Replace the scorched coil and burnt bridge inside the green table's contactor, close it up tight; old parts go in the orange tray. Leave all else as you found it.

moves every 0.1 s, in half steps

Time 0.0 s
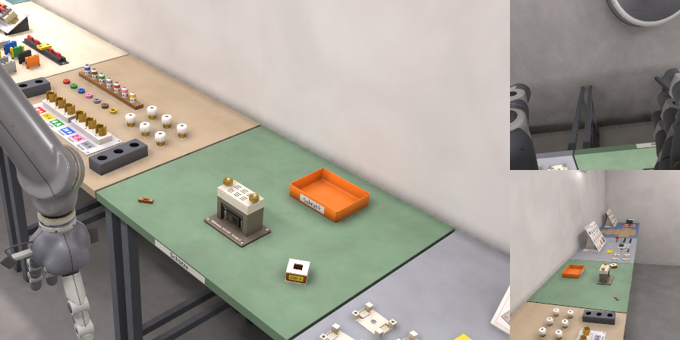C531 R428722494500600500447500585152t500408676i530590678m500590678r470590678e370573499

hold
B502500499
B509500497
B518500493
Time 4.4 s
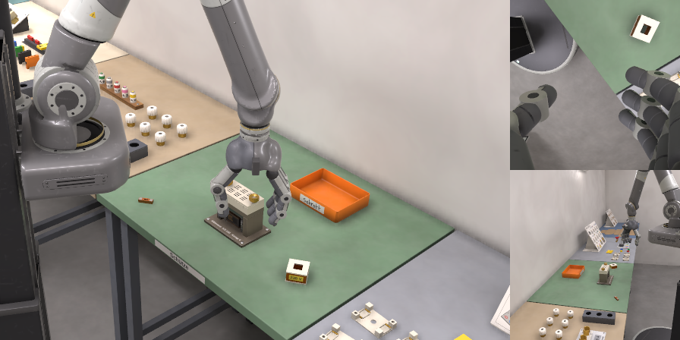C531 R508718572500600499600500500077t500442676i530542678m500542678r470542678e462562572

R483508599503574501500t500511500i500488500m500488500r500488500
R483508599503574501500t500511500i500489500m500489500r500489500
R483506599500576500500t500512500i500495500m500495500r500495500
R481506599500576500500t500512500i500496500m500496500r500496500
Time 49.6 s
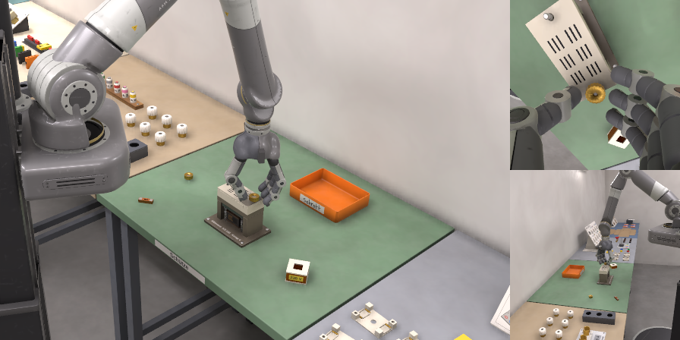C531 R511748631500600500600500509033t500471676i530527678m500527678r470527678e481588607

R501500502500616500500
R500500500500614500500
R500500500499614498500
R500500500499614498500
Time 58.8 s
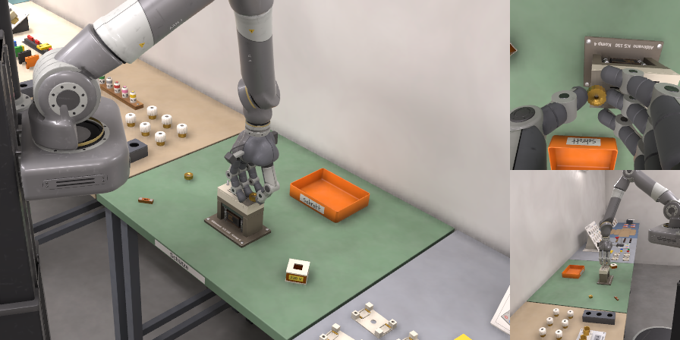C531 R511748631500600500423500564021t500479675i530515676m500523679r470516677e493592588

R503502501498392501500t500502499m500497499e526520459
R500502500500400500500t500499500i500501500m500501500r500501500e535530442
R500498500500468500500t500497500i500503500m500502500r500503500e512510479
R500498500500554500500t500496500i500504500m500503500r500504500
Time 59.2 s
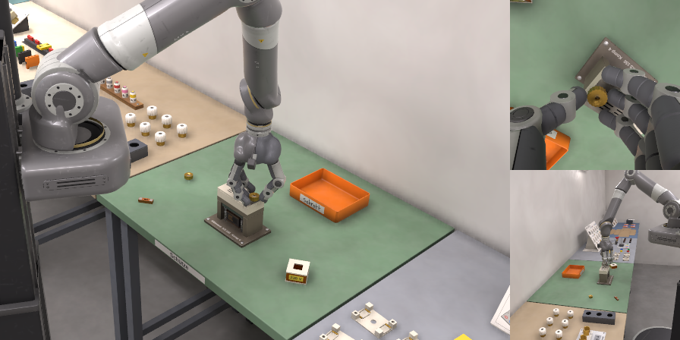C531 R512748631500600500404500528025t500477675i530517676m500526679r470517677e498595580

R499496503500598500500t500495500i500505500m500503500r500505500e477480537
R497498499500610500500t500495500i500507501m500503499r500507501
R501498496500612500500i500507501m500501499r500507501
R499498498500614500500
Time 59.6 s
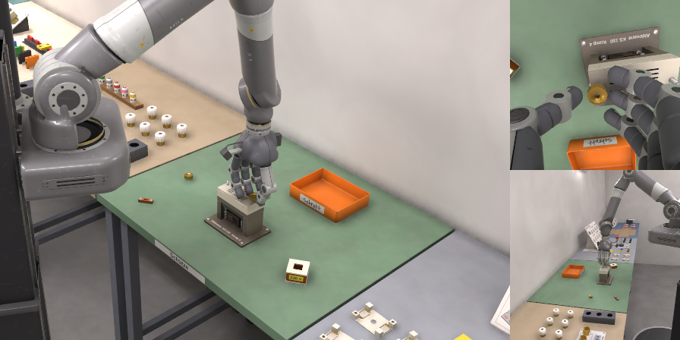C531 R512748631500600500457500590032t500472675i530524677m500528678r470525678e493591588

R498498501500616500500t500498501i500504501
R498500501500616500500i500502501m500499500
R497500499500616500500
R500498500500616500500
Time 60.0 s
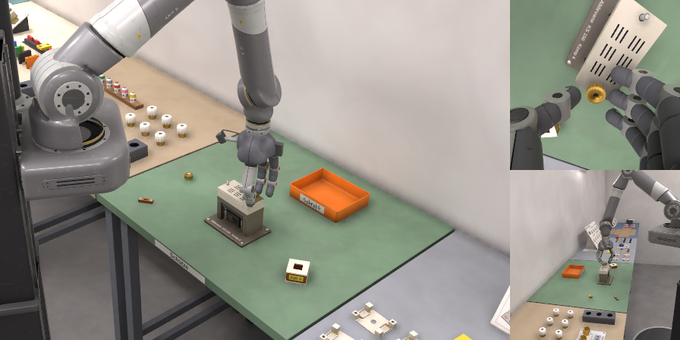C531 R511748631500600500544500590033t500471676i530527678m500527678r470526678e488589596

R498500501500616500500
R498500501500614500500
R498500501500614500500
R500500500500614500500
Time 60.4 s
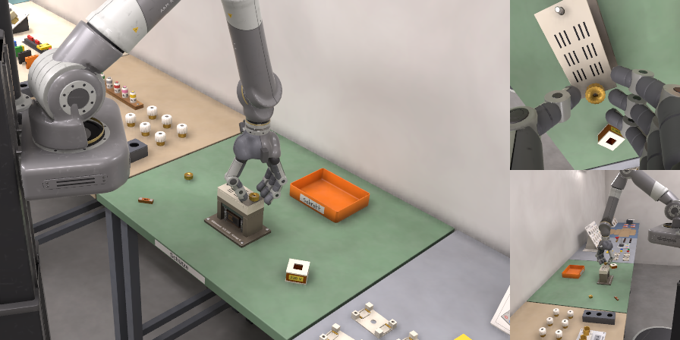C531 R511748631500600500598500522033t500470676i530527678m500527678r470526678e483588604

R500500500500616500500
R501500502500614500500
R501500502500614500500
R500500500500616500500
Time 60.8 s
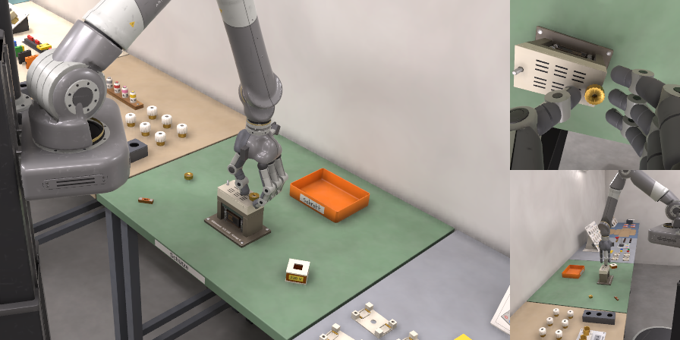C531 R511748631500600500578500437033t500470676i530527678m500527678r470526678e477588611

R500500500499614498500
R500500500499614498500
R501500502500616500500t500503499i500499499m500498499e473506532
R500502500500616500500t500506498i500497499m500497499r500498500
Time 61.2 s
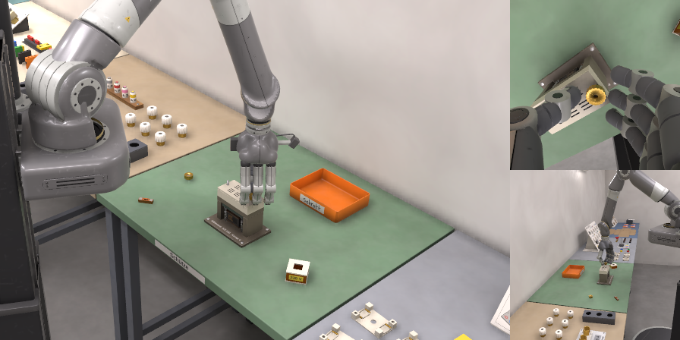C531 R511748631500600500499500400031t500472676i530526678m500526678r470526678e471589619

R502504499500614500500t500506500i500493500m500495500r500493500
R500504500500614500500i500491500r500491500
R500502500500588500500t500503501i500496501m500496501r500496501
R500500500499540498500t500505500i500496500m500501500r500496500
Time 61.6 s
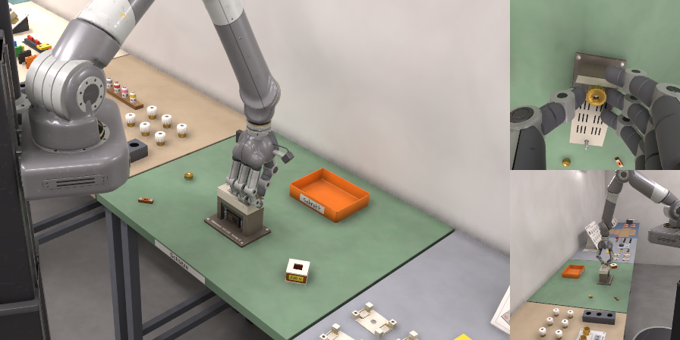C531 R511748631500600500433500426024t500477676i530519678m500524679r470519678e465592628

R502500499t500501500i500501500m500498499r500500499
R500502500500500500500t500503498i500499499m500496498r500498499
Rt500506497i500497499m500493498r500497499
R500500500t500508497i500496499r500496499
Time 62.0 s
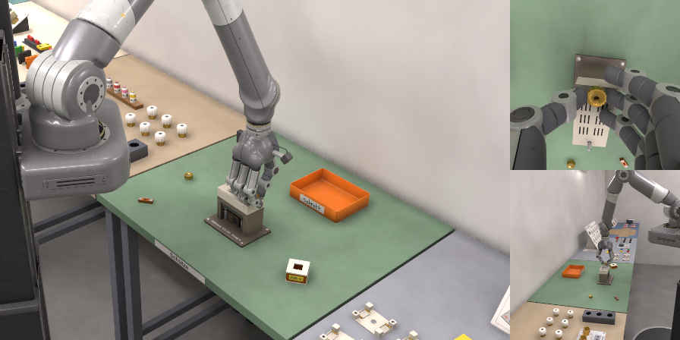C531 R512749631500600500432500427021t500479675i530517677m500523678r470516677e464593628

R500500500500472500500
R498500501500424500500m500493499
R499498498500394500500
R499498498500386500500i500499500m500492498
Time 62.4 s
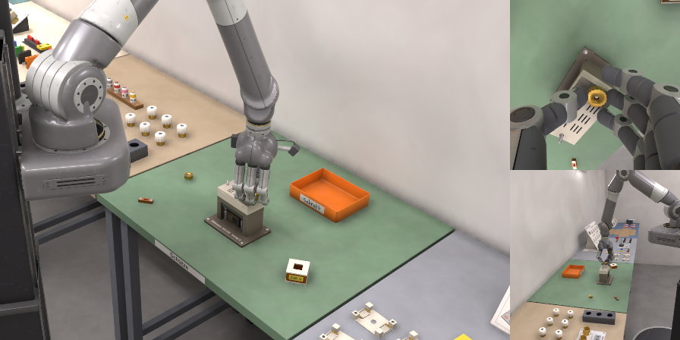C531 R511749632500600500485500401021t500479675i530515677m500523679r470514676e468591624

R497500499500384500500
R499500496500384500500
R499500496500384500500
R499500496500384500500e534494457
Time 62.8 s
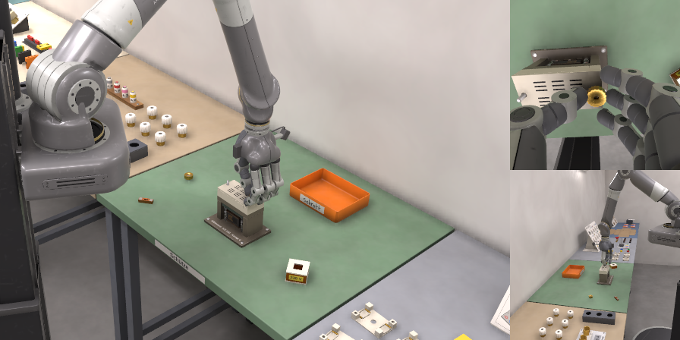C531 R511749632501600500569500427021t500479675i530514677m500523678r470514676e475589616

R501500496500386500500
R501500496501386502500
R503500495500386500500
R503500497500386500500
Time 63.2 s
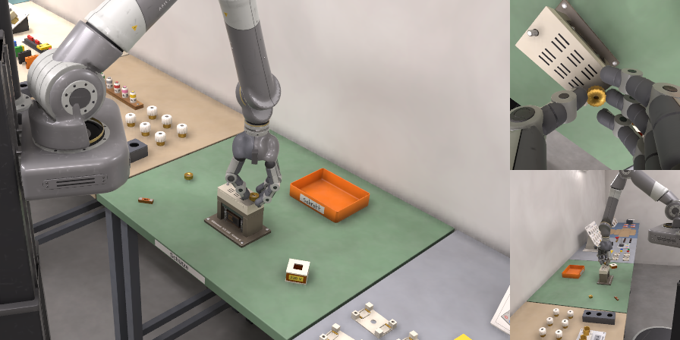C531 R511749631501600500600499508021t500479675i530514677m500523678r470514676e481588607

R503500497498384501500
R503500497498384501500
R503500497500386500500
R505500496500386500500
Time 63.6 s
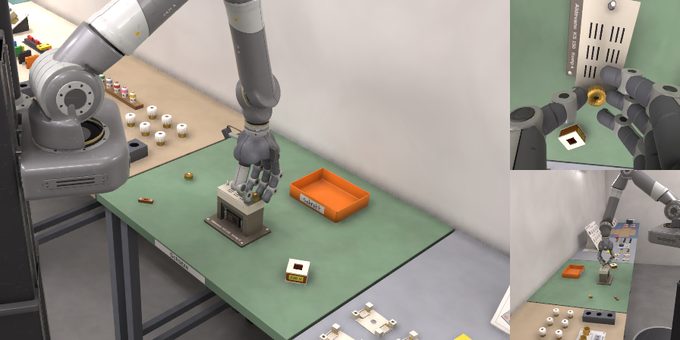C531 R511749631500600500556500583021t500479675i530514677m500523678r470514676e486589600

R506500498500384500500
R504500499500386500500
R504500501500386500500
R504500501498384501500
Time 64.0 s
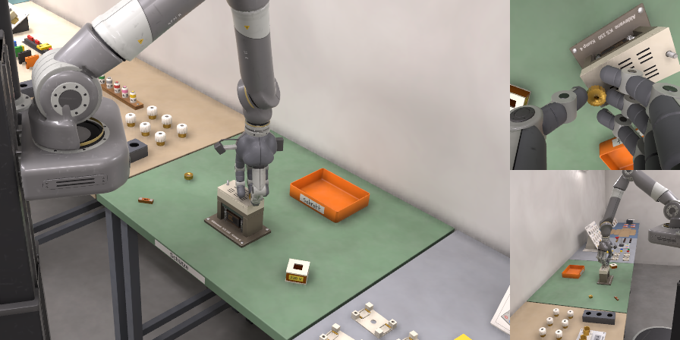C531 R511748631500600500471500596021t500479675i530514677m500523678r470514676e491590592

R504500501500386500500
R503500501500392500500
R503500501500396500500
R501502502500398500500e525520460
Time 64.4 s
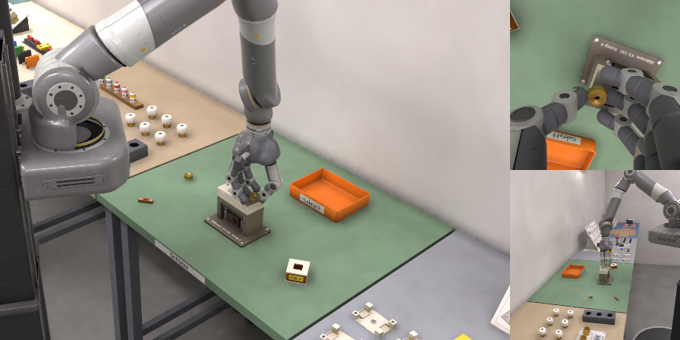C531 R512748631500600500409500543021t500480675i530514677m500523679r470514676e496593584

R501502502500400500500
R500500500500400500500
R500500500500402500500
R500498500500430500500
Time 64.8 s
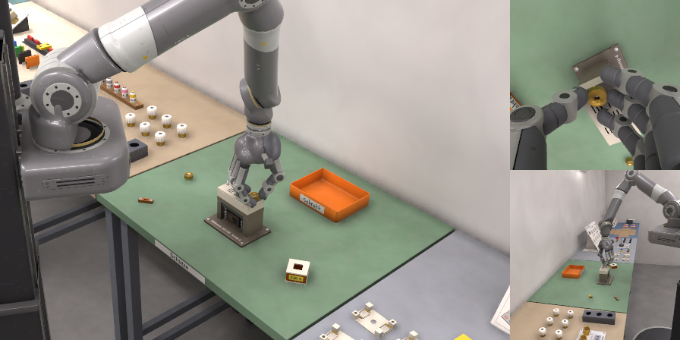C531 R512748631500600500405500470021t500480675i530514677m500524679r470514676e500597577

R500494500500472500500
R498494501
hold
hold
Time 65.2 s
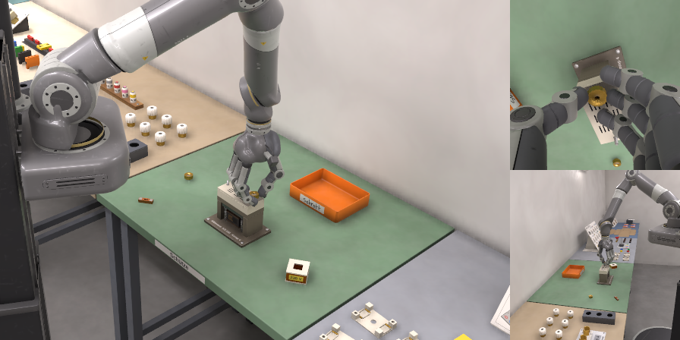C531 R511747631500600500407500464021t500480675i530514677m500524679r470514676e500597576

hold
R499482498
R498462501500502500500
R493450511500518500500
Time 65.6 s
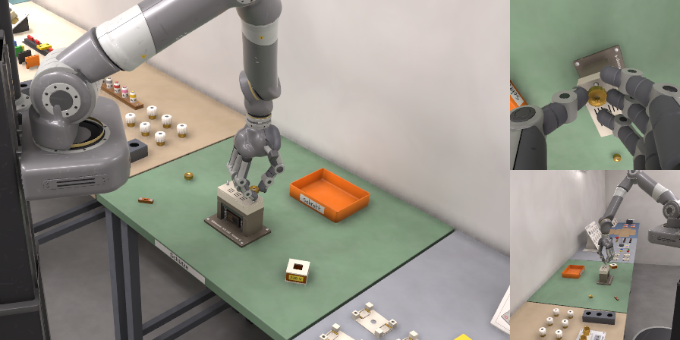C531 R511742631500600500406500467021t500480675i530514677m500524679r470514676e498594575

R484452522500538500500
R475472538500558500500
R465496548500574500500
R464512550498582501500
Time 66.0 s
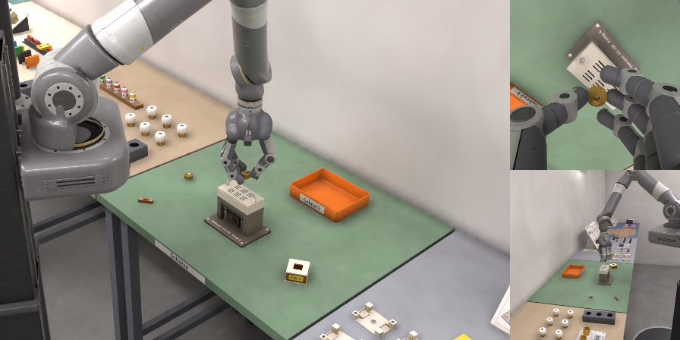C531 R505738640500600500401500515021t500480675i530514677m500524679r470514676e493589581

R465516552500584500500e487506561
R463516553500584500500e484508560
R462516551500584500500e477506565
R462518551500586500500e472504566
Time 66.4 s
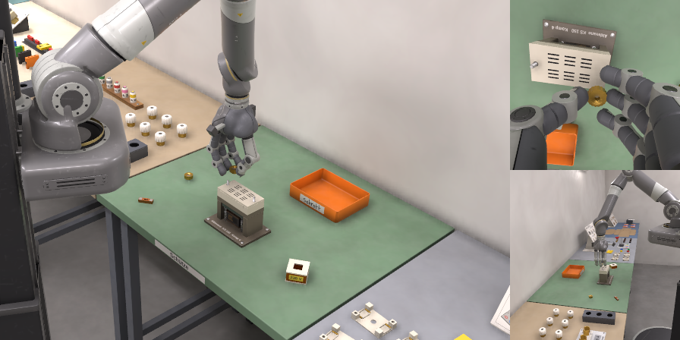C531 R497742652500600500431501572021t500480675i530514677m500524679r470514676e489590596

R461518553502588499500
R461518553502590499500
R460516556500592500500
R460516556500592500500
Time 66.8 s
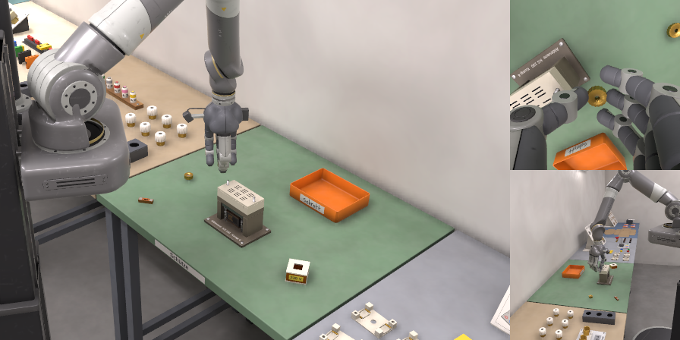C531 R488746664500600500493500600021t500480675i530514677m500524679r470514676e481592611

R460518556502594499500
R458520556502594499500t500505499m500491497
R458518556500592500500
R460520556500592500500
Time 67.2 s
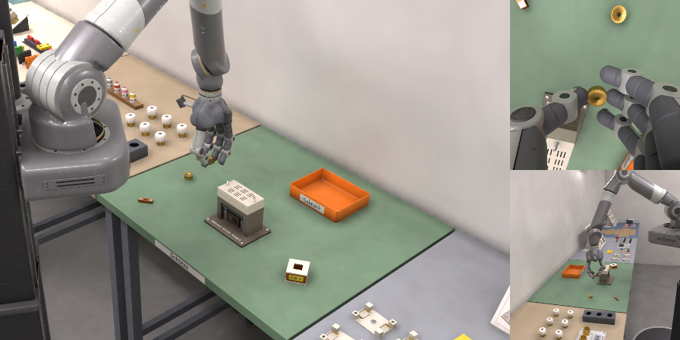C531 R479750677500600499561500579021t500480675i530514677m500523679r470514676e471596626

R461532553502590499500
R465548548502578499500
R479568530502550499500
R492576513502522499500
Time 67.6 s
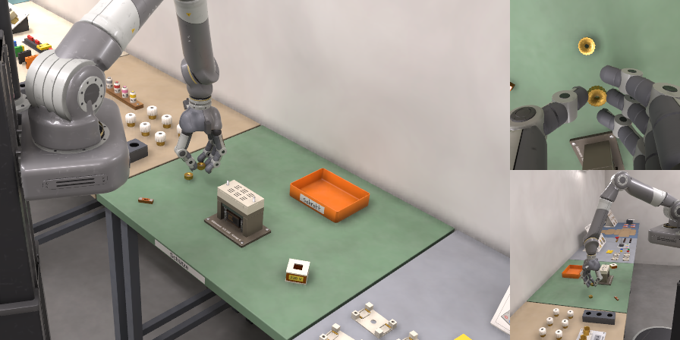C531 R473763686500600499591500541021t500479676i530514677m500523679r470514676e462605639

R499562503502508499500
R499540498
R501518497
R501504497500498500500
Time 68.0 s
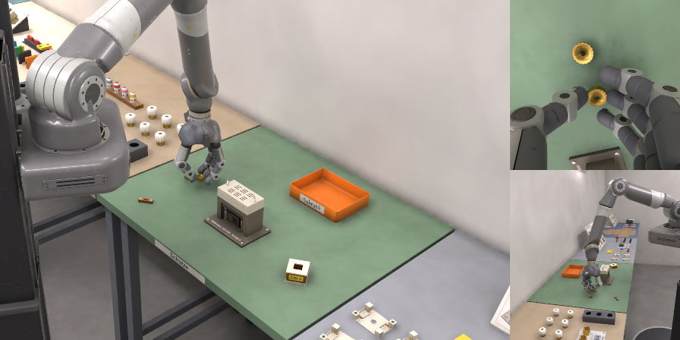C531 R473770686500600500592500539021t500479676i530514677m500523679r470514676e462613643

hold
hold
R497516499
R496532499i500499500m500493498r500499500
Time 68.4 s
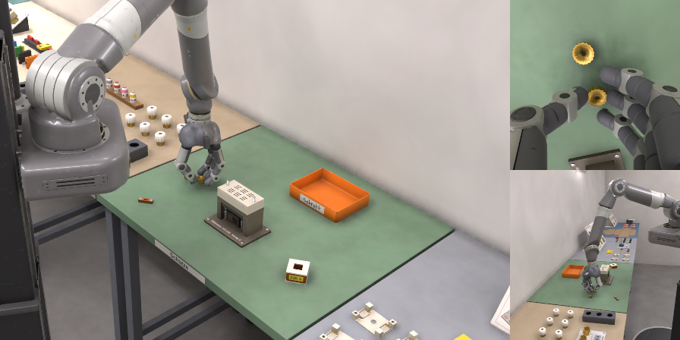C531 R473773686500600500592500539021t500479676i530514677m500523679r470514676e462614643

R498528501t500502499m500498499
R499512503t500499500i500501500m500501500r500501500
Rt500498500i500503500m500502500r500503500
R499502498t500497500i500505500m500503500r500505500
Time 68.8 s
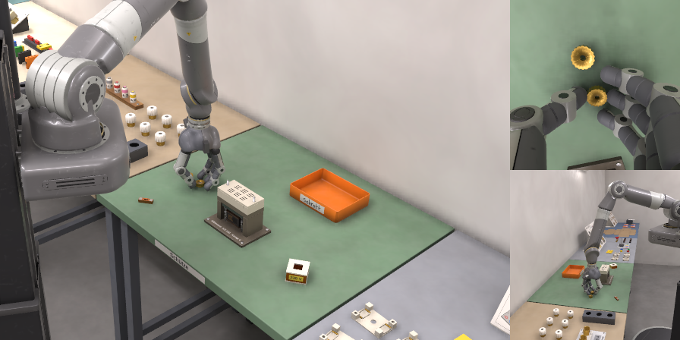C531 R472775686500600500592500539023t500478676i530516677m500525678r470515676e462617644

Rt500495500i500505500m500505500r500505500
Rt500490500i500511501m500509500r500511501
Rt500489500i500510501m500509500r500510501
Rt500490500i500508501m500508500r500508501
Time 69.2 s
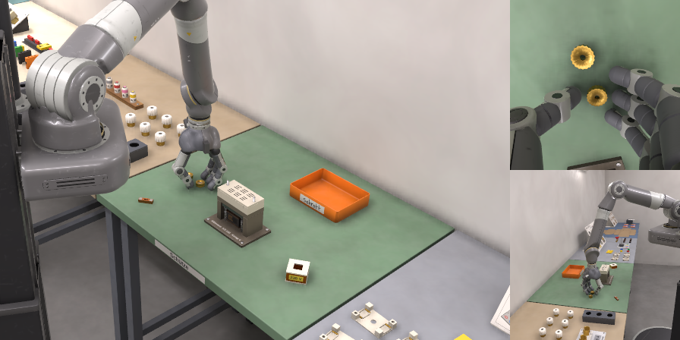C531 R473775686500600500592500539039t500470675i530526678m500532678r470526677e462617644

R500494500t500492500
R500472500t500496501m500502501
R504446494500498500500t500493500i500510500m500504500r500510500
R516422478500496500500t500487500i500518500m500511500r500518500
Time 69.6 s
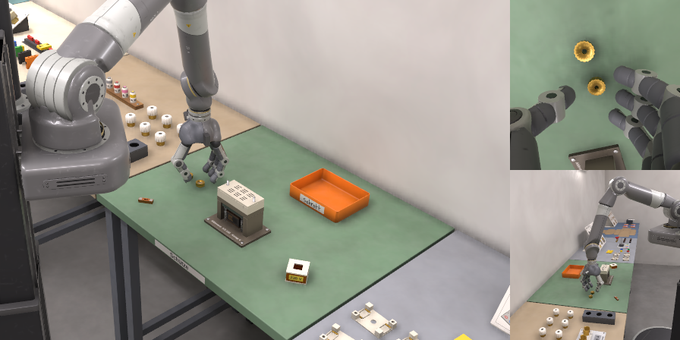C531 R473767685500600500591500541052t500462676i530533678m500537678r470533678e462612642

R531414454500490500500t500487500i500517500m500512500r500517500e527422442
R549424426501484502500i500511500
R562434409499480503500t500495500
R566438402498480501500m500501500
